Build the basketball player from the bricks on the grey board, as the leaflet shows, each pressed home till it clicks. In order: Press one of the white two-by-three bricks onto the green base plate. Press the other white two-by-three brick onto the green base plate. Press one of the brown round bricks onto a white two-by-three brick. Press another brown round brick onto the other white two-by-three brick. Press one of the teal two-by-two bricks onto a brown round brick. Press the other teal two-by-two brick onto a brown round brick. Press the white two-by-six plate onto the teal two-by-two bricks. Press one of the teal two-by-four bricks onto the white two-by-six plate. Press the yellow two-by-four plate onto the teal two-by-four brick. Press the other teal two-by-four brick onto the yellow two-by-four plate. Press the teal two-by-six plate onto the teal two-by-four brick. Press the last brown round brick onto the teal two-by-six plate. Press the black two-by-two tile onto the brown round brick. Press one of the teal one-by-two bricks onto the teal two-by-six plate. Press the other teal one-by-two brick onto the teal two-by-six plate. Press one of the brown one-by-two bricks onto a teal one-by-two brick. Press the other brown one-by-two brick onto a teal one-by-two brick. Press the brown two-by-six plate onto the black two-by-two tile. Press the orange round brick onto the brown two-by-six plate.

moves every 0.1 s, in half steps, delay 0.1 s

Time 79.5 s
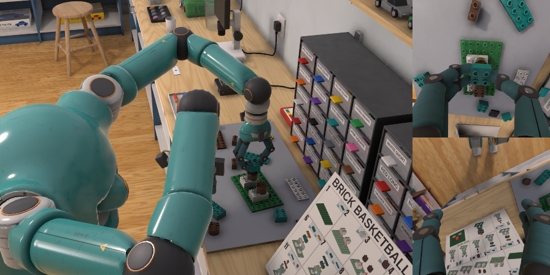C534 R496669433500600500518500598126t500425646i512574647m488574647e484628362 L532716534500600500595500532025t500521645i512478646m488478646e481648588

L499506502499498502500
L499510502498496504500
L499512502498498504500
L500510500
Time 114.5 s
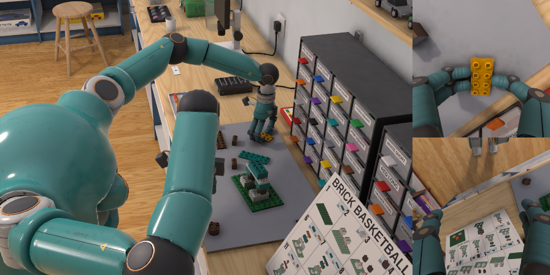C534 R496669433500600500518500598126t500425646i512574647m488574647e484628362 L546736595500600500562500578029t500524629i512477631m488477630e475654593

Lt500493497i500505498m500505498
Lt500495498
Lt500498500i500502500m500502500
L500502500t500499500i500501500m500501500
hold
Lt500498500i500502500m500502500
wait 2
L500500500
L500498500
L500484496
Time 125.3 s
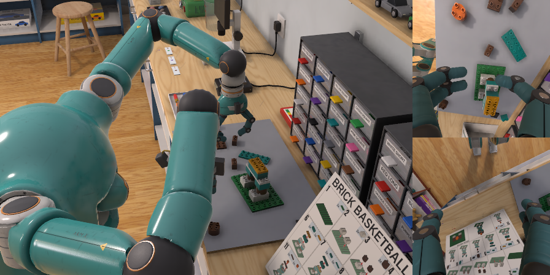C534 R496668433500600500518500598126t500425646i512574647m488574647e484628362 L514704552500600500592500538041t500530631i512471631m488471630e457636598

L430528585502494501500
L434538583502492501500e413470497
L436546579500494500500
L437552576500494500500
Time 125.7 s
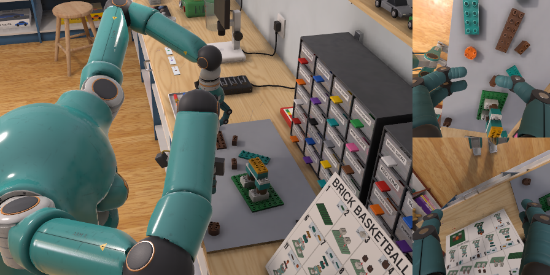C534 R496668433500600500518500598126t500425646i512574647m488574647e484628362 L501709568500600500591500542041t500530630i512471631m488471630e435628599

L440556570500494500500
L457552552500496500500
L473542533502496501500
L487524516
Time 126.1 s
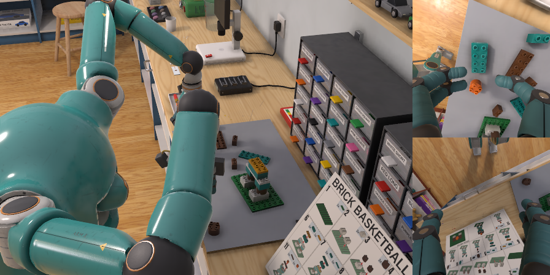C534 R496668433500600500518500598126t500425646i512574647m488574647e484628362 L488720583500600500589500546041t500530630i512471631m488471630e425623597

hold
hold
hold
hold
hold
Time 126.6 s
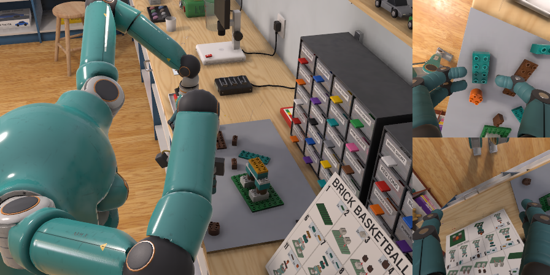C534 R496669433500600500518500598126t500425646i512574647m488574647e484628362 L485724586500600500588500547041t500530630i512471631m488471630e425623597

L503500499
hold
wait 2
L498514499
L496528498498502499500
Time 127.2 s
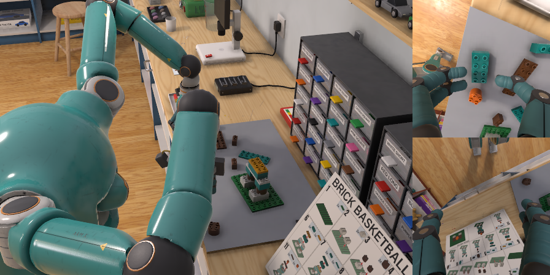C534 R496669433500600500518500598126t500425646i512574647m488574647e484628362 L486724586500600500588500547041t500530630i512471631m488471630e425623597

L496538498
L500540500
L500534500
L500524500
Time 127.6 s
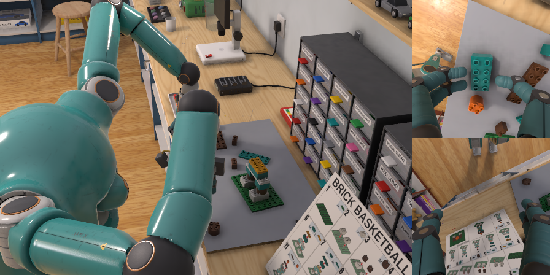C534 R496669433500600500518500598126t500425646i512574647m488574647e484628362 L485731585500600500588500547041t500530630i512471631m488471630e429625598

L498512499
hold
L500500500
hold
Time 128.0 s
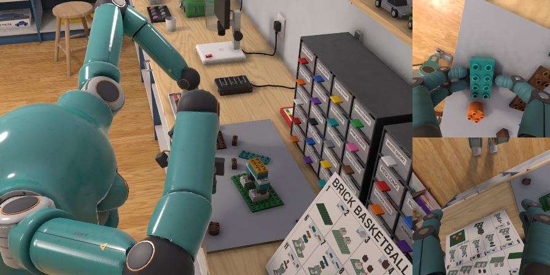C534 R496669433500600500518500598126t500425646i512574647m488574647e484628362 L485734585500600500588500547041t500530630i512471631m488471630e431626599

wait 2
Lt500491500i500508500m500508500
Lt500488500i500512500m500512500
Lt500489500i500512500m500512500
Lt500500498i500501499m500501499
Lt500494495i500505496m500505496
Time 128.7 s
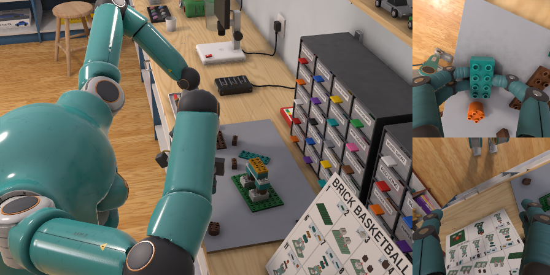C534 R496668433500600500518500598126t500425646i512574647m488574647e484628362 L485734585500600500588500547027t500522631i512478632m488478632e431626599

Lt500487491i500510493m500510493
L503488499t500486492i500511494m500511494
L506466494t500484493i500514495m500513495
L517448477500502500500i500513495e483498498
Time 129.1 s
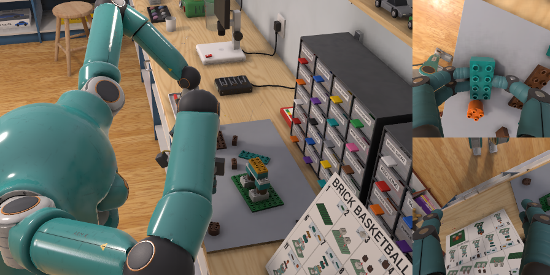C534 R496669433500600500518500598126t500425646i512574647m488574647e484628362 L486733585500600500588500547026t500522628i512479629m488479629e431626599

L535442455500504500500t500484492e501508503
L552446439500506500500e526516507
L559452432500506500500
L561456428500506500500
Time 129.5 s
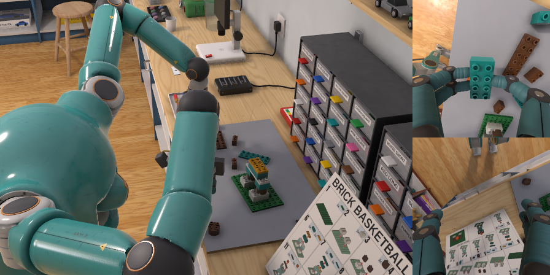C534 R496669433500600500518500598126t500425646i512574647m488574647e484628362 L494721575500600500590500544026t500522629i512479630m488479630e431626599

L562458426
L562460426499504502500
L562460426499506502500
L563462424500506500500
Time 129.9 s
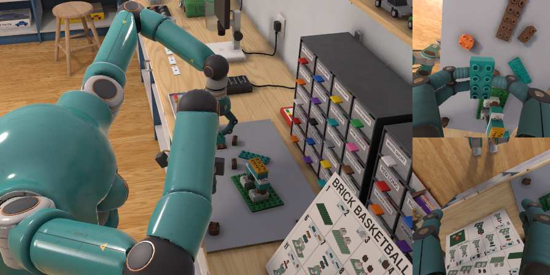C534 R496668433500600500518500598126t500425646i512574647m488574647e484628362 L507712560500600500592500540026t500522629i512479630m488479630e445632600

L563466424500506500500
L563470423498506499500
L566476422498506499500e592522463
L566486422500506500500
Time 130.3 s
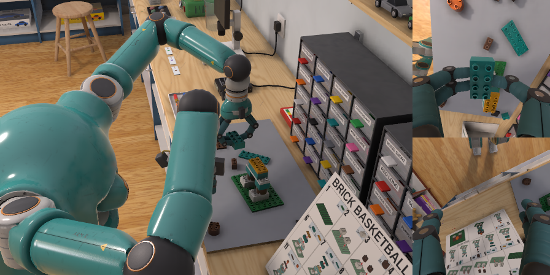C534 R496669433500600500518500598126t500425646i512574647m488574647e484628362 L519705545500600500593500536026t500522629i512479630m488479630e465640596

L565496424500506500500
L552510435
L536520458501502498500
L518520478
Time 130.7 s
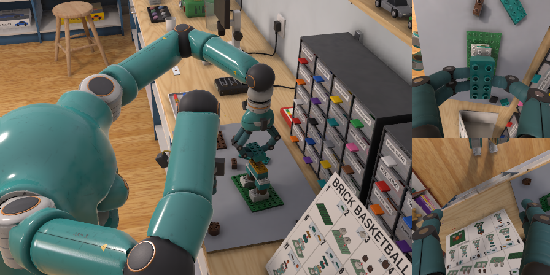C534 R496669433500600500518500598126t500425646i512574647m488574647e484628362 L533705528499600500594501533026t500522629i512479630m488479630e483644586

L506512492
hold
hold
hold
hold
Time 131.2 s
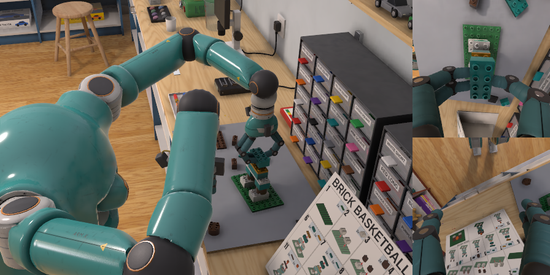C534 R496669433500600500518500598126t500425646i512574647m488574647e484628362 L535707527500600500595500532026t500522629i512479630m488479630e487646583

hold
L499500502
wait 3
L498504499
L496510500499502497500
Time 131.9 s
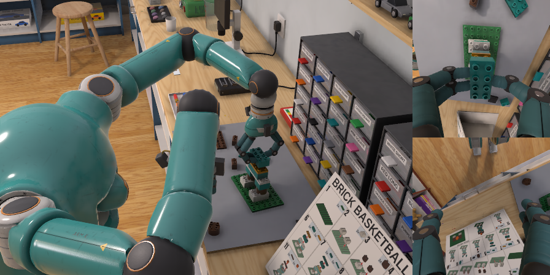C534 R496669433500600500518500598126t500425646i512574647m488574647e484628362 L535707527500600500595500532026t500522629i512479630m488479630e486646583

L497512501
L500508500
L500506500
L500506500
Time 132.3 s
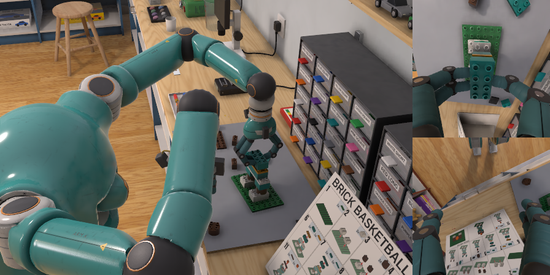C534 R496669433500600500518500598126t500425646i512574647m488574647e484628362 L534709527501600500595499531026t500522629i512479630m488479630e486647584

L500506500
L500506500
L499514502
L499524502
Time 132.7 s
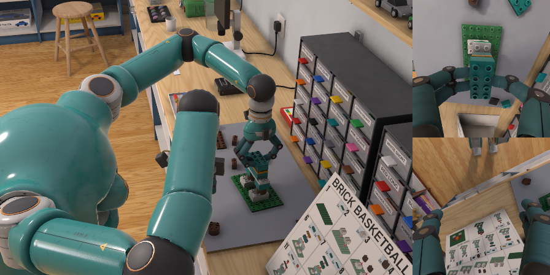C534 R496668433500600500518500598126t500425646i512574647m488574647e484628362 L534710527501600500595499532026t500522629i512479630m488479630e486647584

L498530504
L495536504
L495532504
L498528504
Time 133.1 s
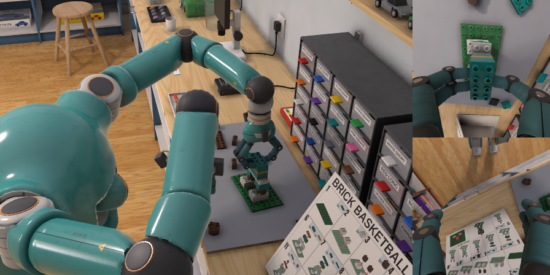C534 R496669433500600500518500598126t500425646i512574647m488574647e484628362 L534712527503600499595498532026t500522627i512479628m488479628e485648584

L498518504
L499508502
L499506502
L499506502
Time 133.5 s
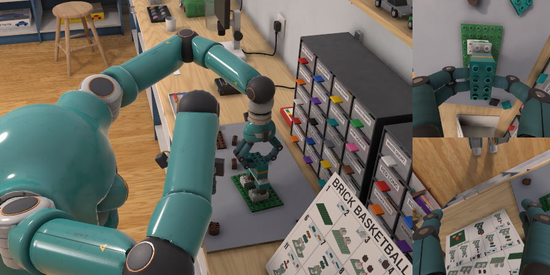C534 R496669433500600500518500598126t500425646i512574647m488574647e484628362 L534711527502600500595499532026t500522628i512479629m488479629e486648584

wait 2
L500504500t500488494i500511496m500510496
L500502500t500496498i500504499m500504499
Lt500501500i500499500m500499500
Lt500502500i500498500m500498500
L502502501t500503500i500497500m500497500
L502498501t500503500i500497500m500497500
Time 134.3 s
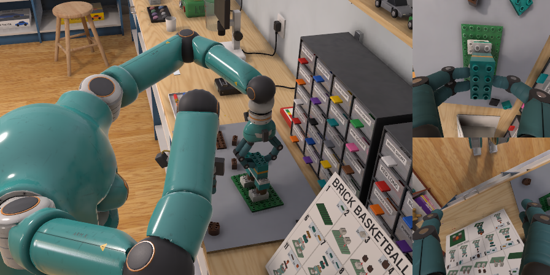C534 R496668433500600500518500598126t500425646i512574647m488574647e484628362 L534711527501600500595499532029t500524628i512477629m488477629e486648584

L501478503500496500500t500503500i500497500m500497500
L499456511500490500500
L500450543502474501500t500502501i500499501m500499501
L503460576500460500500i500499501m500499501
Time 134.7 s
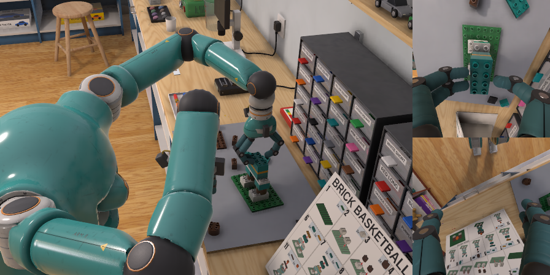C534 R496668433500600500518500598126t500425646i512574647m488574647e484628362 L534708527501600500594499533035t500526628i512474629m488474629e485646585

L505486598499454502500e448478534
L505516602499452502500e449486532
L504542595500452500500
L504562586500454500500
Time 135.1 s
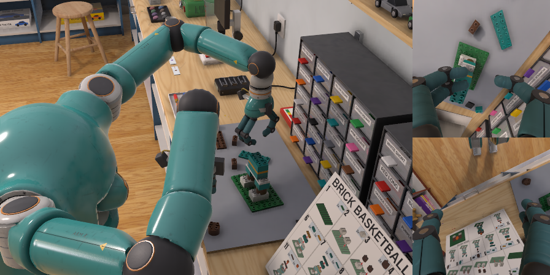C534 R496668433500600500518500598126t500425646i512574647m488574647e484628362 L535703547500600500578500563038t500528629i512473630m488473630e475642591

L504574574500454500500
L501580562500456500500
L503570542500466500500
L502552526500480500500
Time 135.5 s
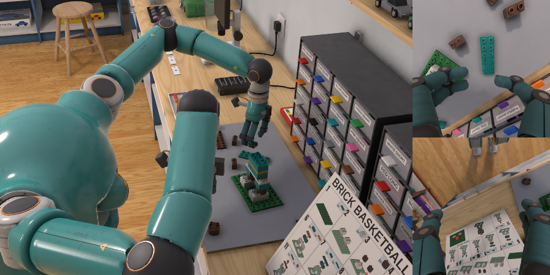C534 R496668433500600500518500598126t500425646i512574647m488574647e484628362 L536716561500600500555500583038t500528629i512473630m488473630e470645595

L502528510500492500500
hold
hold
L498500499
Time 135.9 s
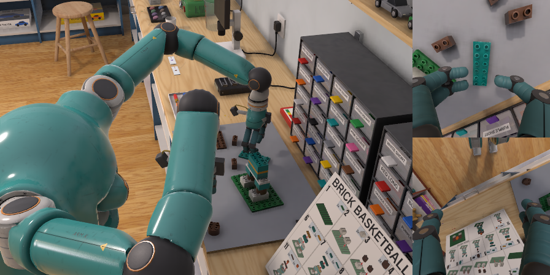C534 R496668433500600500518500598126t500425646i512574647m488574647e484628362 L536725566500600500544500590038t500528629i512473630m488473630e470647595

L498502499
L497514501
L497526501
L500538500
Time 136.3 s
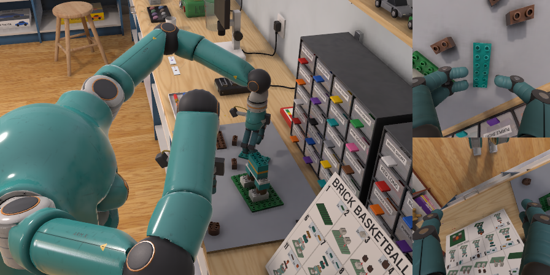C534 R496668433500600500518500598126t500425646i512574647m488574647e484628362 L536727566500600500544500590038t500528629i512473630m488473630e470647595

L500542500
L500536500
L500524500
L500512500
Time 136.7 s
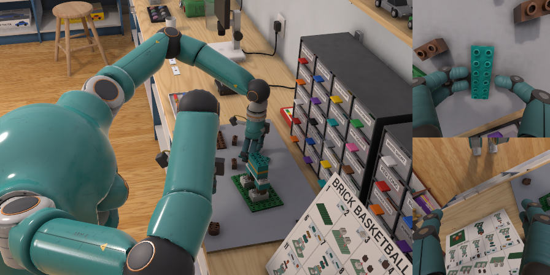C534 R496669433500600500518500598126t500425646i512574647m488574647e484628362 L536735566500600500544500590038t500528629i512473630m488473630e472650595

hold
L500500500
hold
Lt500495500i500504500m500504500
Lt500489500i500511500m500511500
Lt500498500i500501500m500501500
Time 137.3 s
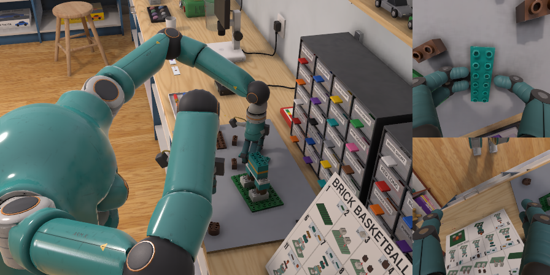C534 R496669433500600500518500598126t500425646i512574647m488574647e484628362 L535736566500600500544500590034t500526629i512475630m488475630e472651595

Lt500500501i500502500m500502500
L500502500t500501499i500501499m500501499
Lt500499499i500503499m500503499
Lt500498499i500504499m500504499
Lt500497499
hold
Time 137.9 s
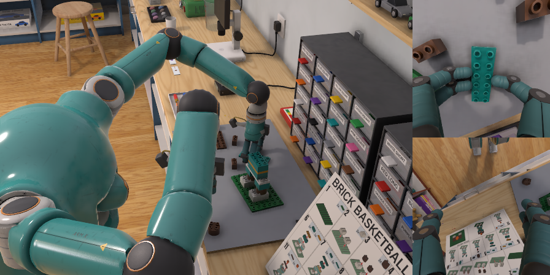C534 R496669433500600500518500598126t500425646i512574647m488574647e484628362 L535736566500600500544500590028t500524629i512479630m488479630e472651595

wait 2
L500498500
L500490500
L500468500500504500500
L500444500500508500500t500497499i500503499
L500418500500520500500m500503499
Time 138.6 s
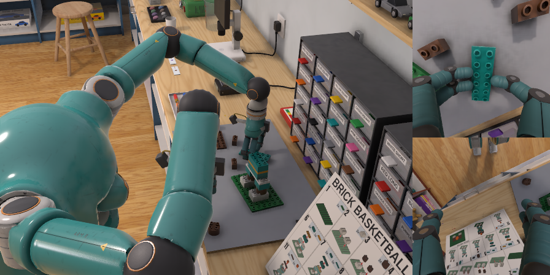C534 R496669433500600500518500598126t500425646i512574647m488574647e484628362 L536733566500600500545500589026t500523629i512480630m488480630e471649595

L499400497500532500500t500496499
L497392489500538500500t500495498i500504499m500504499e489464499
L496398473500538500500t500494498i500505499m500505499e496468495
L493418444500538500500
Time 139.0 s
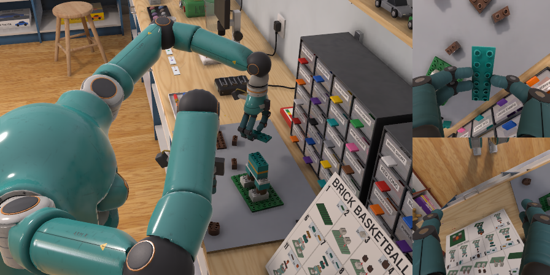C534 R496668433500600500518500598126t500425646i512574647m488574647e484628362 L535710565501600500565500576025t500523629i512480630m488480630e468643595

L489442417501538503500t500493497i500506498m500506498
L488466399501538503500t500492496i500507497m500507497
L487488391500538500500
L487502391498538499500
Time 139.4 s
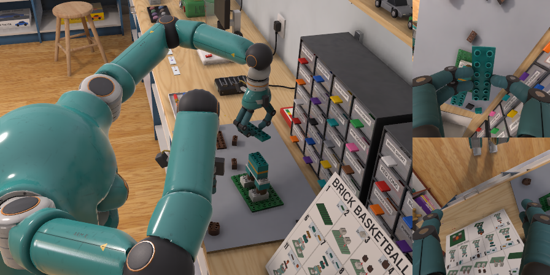C534 R496668433500600500518500598126t500425646i512574647m488574647e484628362 L533699549500600500582500557025t500523630i512481631m488481631e473641592

L487508396499536502500
L490516420499526502500
L495520450498516499500
L498516478498508499500
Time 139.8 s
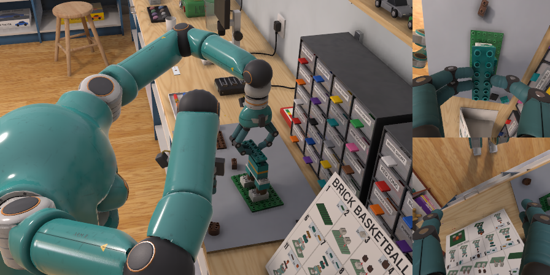C534 R496669433500600500518500598126t500425646i512574647m488574647e484628362 L531701527500600500594500534025t500523630i512481631m488481631e483644586

L498506495
hold
L500500500
hold
L507502504
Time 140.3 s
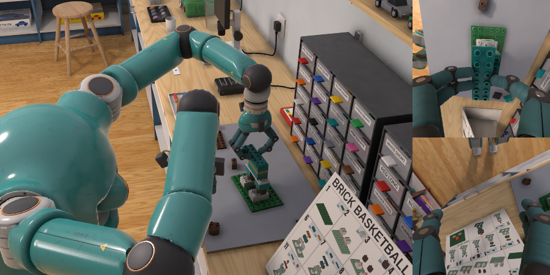C534 R496669433500600500518500598126t500425646i512574647m488574647e484628362 L530703525500600499595500532025t500523630i512481631m488481631e485645585

L514502507501500503500
L517502507e509498491
L515502506501500503500e505496496
L510504503
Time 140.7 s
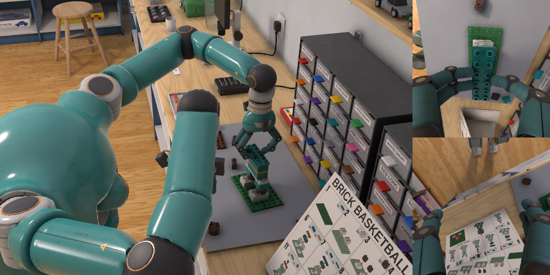C534 R496668433500600500518500598126t500425646i512574647m488574647e484628362 L533703527498600500595502532025t500523630i512481631m488481631e486645584

L502506501
L500506500
L499506502
L500506500
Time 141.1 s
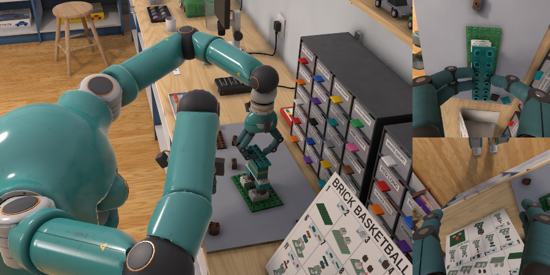C534 R496669433500600500518500598126t500425646i512574647m488574647e484628362 L534704527498600500595502532025t500523630i512481631m488481631e486645583

L500506500
L500506500
L500506500t500495498i500503499m500503499
L500506500
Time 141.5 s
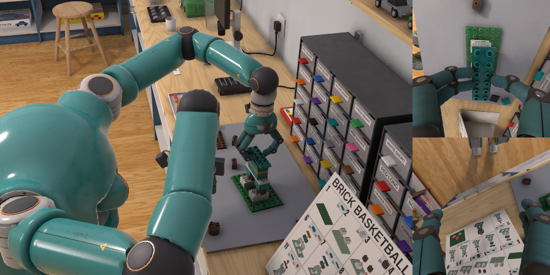C534 R496669433500600500518500598126t500425646i512574647m488574647e484628362 L534705527498600500595502532024t500523630i512481631m488481630e486646583

L500508500
hold
hold
L500504500
L500502500
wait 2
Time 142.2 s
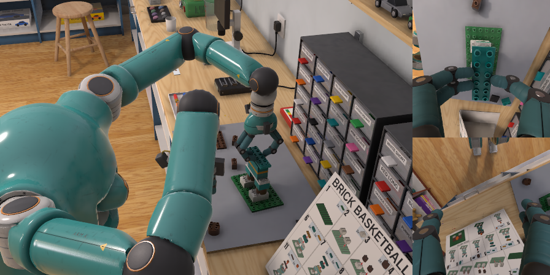C534 R496669433500600500518500598126t500425646i512574647m488574647e484628362 L534705527498600500595502532024t500523630i512481630m488481630e486646583

Lt500498499i500501500m500501500
Lt500500499i500501500m500501500
Lt500502500i500498500m500498500
Lt500503500i500497500m500497500
Lt500504500i500495500m500495500
Lt500507501i500490501m500490501
Lt500505500i500490501m500490501
Lt500503500i500490501m500490501
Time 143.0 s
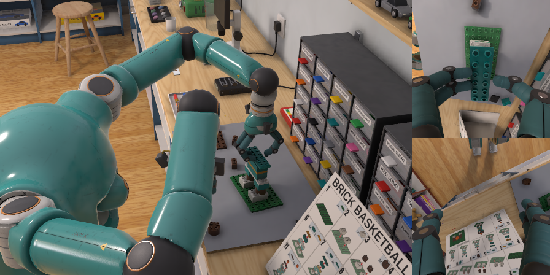C534 R496669433500600500518500598126t500425646i512574647m488574647e484628362 L534706527498600500595502532032t500527630i512478630m488478630e486646583

Lm500492501
Li500495501m500494501
Lt500499500
hold
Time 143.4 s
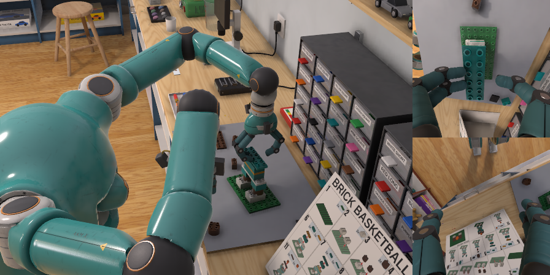C534 R496669433500600500518500598126t500425646i512574647m488574647e484628362 L534705527498600500595502532043t500530630i512470630m488470630e486646583

L500498500i500499501m500497501
L498492499i500500502m500498502
L500486500m500499501
L500484500i500502501m500500501
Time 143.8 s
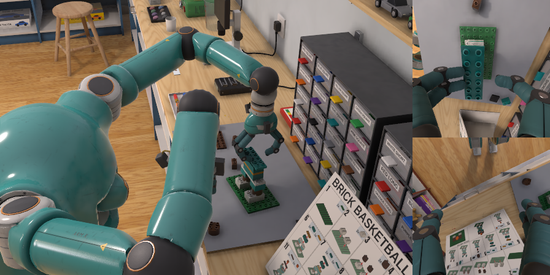C534 R496669433500600500518500598126t500425646i512574647m488574647e484628362 L534705527498600500595502532044t500529630i512468631m488468631e486645583

L500488500m500501500
Li500503500m500502500
Li500503500
Li500503499m500502499
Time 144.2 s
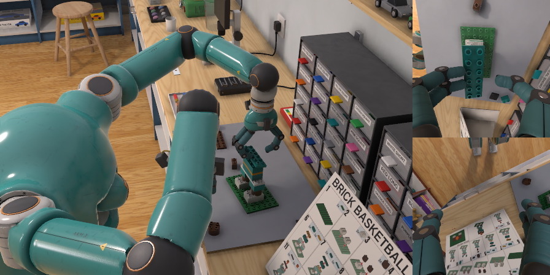C534 R496668433500600500518500598126t500425646i512574647m488574647e484628362 L534702527498600500595502532043t500529630i512469632m488469632e486645583

Li500503499
Lm500501499
hold
hold
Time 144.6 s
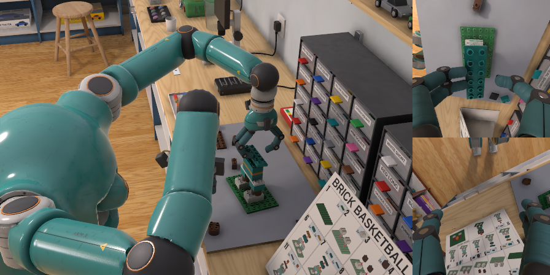C534 R496669433500600500518500598126t500425646i512574647m488574647e484628362 L534702527498600500595502532041t500529630i512471631m488472631e486645583

L500480504
L503460515
L510456546
L516468576
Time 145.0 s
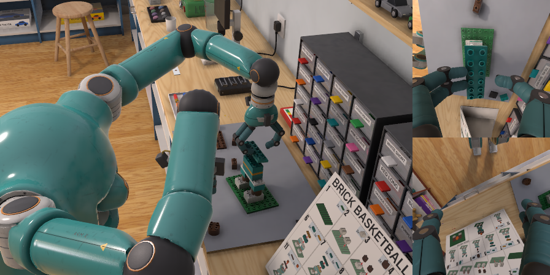C534 R496669433500600500518500598126t500425646i512574647m488574647e484628362 L534700528498600500595502532040t500529630i512472631m488472631e485643584

L519482596
L522494600501500498500
L522504600
L522514595
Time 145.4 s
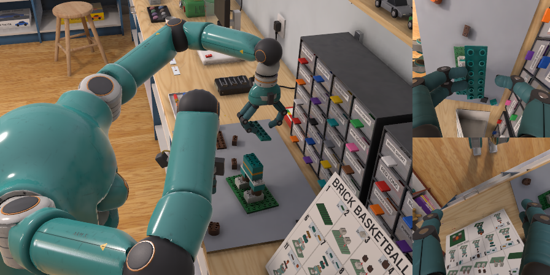C534 R496669433500600500518500598126t500425646i512574647m488574647e484628362 L538694547498600500595502532040t500529630i512472631m488472631e478641589

L519538585
L515560571501500498500
L511582547e489512508
L508594524
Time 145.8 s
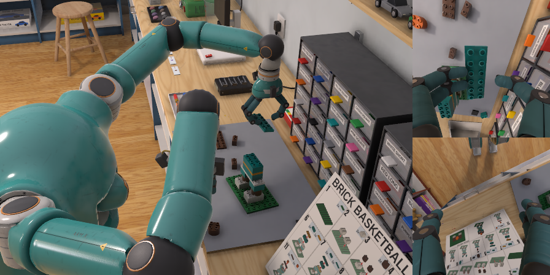C534 R496669433500600500518500598126t500425646i512574647m488574647e484628362 L542699563499600500595501532040t500529630i512472631m488472631e473643592

L503598508m500499500
L499594502501500498500
L501576498
L501554498i500501499
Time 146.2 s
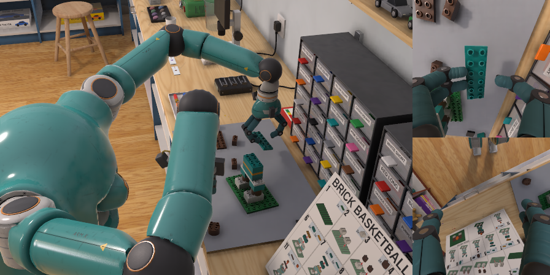C534 R496669433500600500518500598126t500425646i512574647m488574647e484628362 L543722568499600500595501532040t500529630i512472631m488472631e474648593

L500528500
hold
hold
Lm500498500
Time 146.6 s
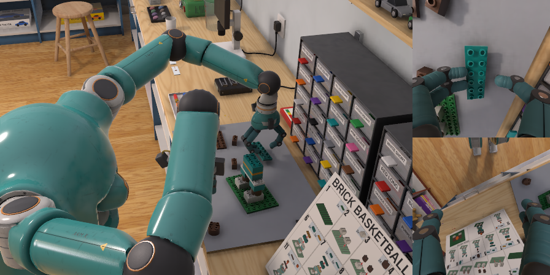C534 R496668433500600500518500598126t500425646i512574647m488574647e484628362 L543729568500600500595500532040t500529630i512472630m488472630e475651592

Lt500504500i500496500m500494500
Lt500508506i500493506m500491506
Lt500508507i500493507m500490507
Li500492507m500489507
